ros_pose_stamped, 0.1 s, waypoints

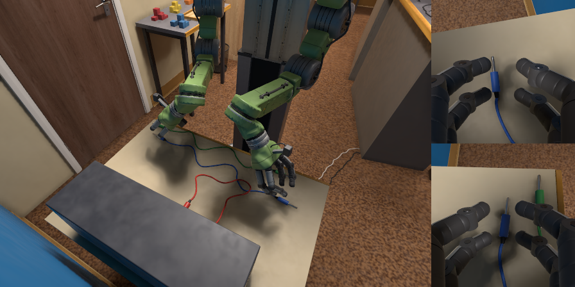R 419 -230 67, 4 -63 -77, -100 -6 0, 25, tips 18 -21 146, 18 20 146, -18 21 147, -18 -21 146. L 470 259 88, 15 62 -77, 97 -23 0, 25, tips 18 20 147, 18 -20 147, -18 -20 146, -18 21 147. Base. Camera 877 272 662, -59 -34 -73, -48 88 -2
right_pose: {position: {x: 0.4191, y: -0.2301, z: 0.0673}, orientation: {x: 0.686, y: -0.644, z: 0.245, w: 0.231}}
right_gripper: {position: 0.0251}
right_thumb: {thumb_x: 0.0184, thumb_y: -0.0207, thumb_z: 0.1464}
right_index: {index_x: 0.0184, index_y: 0.0204, index_z: 0.1465}
right_middle: {middle_x: -0.0184, middle_y: 0.0209, middle_z: 0.1466}
right_ring: {ring_x: -0.0184, ring_y: -0.0206, ring_z: 0.1463}
left_pose: {position: {x: 0.4699, y: 0.2585, z: 0.0878}, orientation: {x: -0.736, y: -0.586, z: -0.267, w: 0.210}}
left_gripper: {position: 0.0247}
left_thumb: {thumb_x: 0.0184, thumb_y: 0.0204, thumb_z: 0.1468}
left_index: {index_x: 0.0184, index_y: -0.0202, index_z: 0.1465}
left_middle: {middle_x: -0.0184, middle_y: -0.0204, middle_z: 0.1464}
left_ring: {ring_x: -0.0184, ring_y: 0.0209, ring_z: 0.1467}
base: {forward: 0.0000, left: 0.0000, turn_left: 0.000}

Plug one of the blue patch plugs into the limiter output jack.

right_pose: {position: {x: 0.4196, y: -0.2292, z: 0.0683}, orientation: {x: 0.688, y: -0.642, z: 0.246, w: 0.231}}
right_gripper: {position: 0.0249}
right_thumb: {thumb_x: 0.0184, thumb_y: -0.0199, thumb_z: 0.1465}
right_index: {index_x: 0.0184, index_y: 0.0206, index_z: 0.1466}
right_middle: {middle_x: -0.0184, middle_y: 0.0208, middle_z: 0.1467}
right_ring: {ring_x: -0.0184, ring_y: -0.0205, ring_z: 0.1464}
left_pose: {position: {x: 0.4598, y: 0.2625, z: 0.0681}, orientation: {x: -0.695, y: -0.634, z: -0.252, w: 0.227}}
left_gripper: {position: 0.0248}
left_thumb: {thumb_x: 0.0184, thumb_y: 0.0203, thumb_z: 0.1465}
left_index: {index_x: 0.0184, index_y: -0.0204, index_z: 0.1465}
left_middle: {middle_x: -0.0184, middle_y: -0.0208, middle_z: 0.1461}
left_ring: {ring_x: -0.0184, ring_y: 0.0212, ring_z: 0.1463}
base: {forward: 0.0005, left: 0.0000, turn_left: 0.000}
